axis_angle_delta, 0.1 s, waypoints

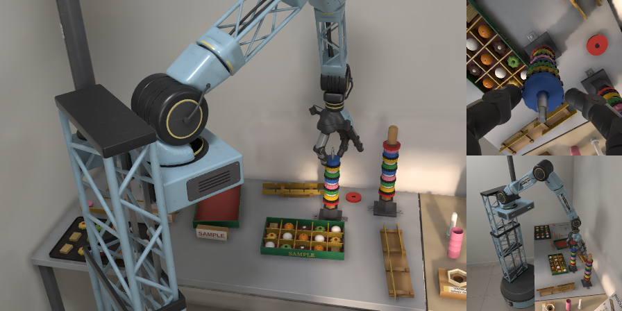R 702 156 1023, 1 -1 -100, 100 9 0, 50, tips 0 -38 176, 30 96 176, 0 34 178, -30 103 173. Base. Camera -409 -1048 2009, 44 74 -51, 84 -54 -6

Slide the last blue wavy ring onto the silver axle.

position: -0.1 0.3 0.8; rotation: 0.01 -0.13 -0.99 0.5; gripper: 6.0; thumb: 0.0 -0.4 0.0; index: 0.0 1.6 -0.9; middle: 0.0 0.4 0.0; ring: 0.0 1.2 -0.8
base: 0.0 0.0 0.0
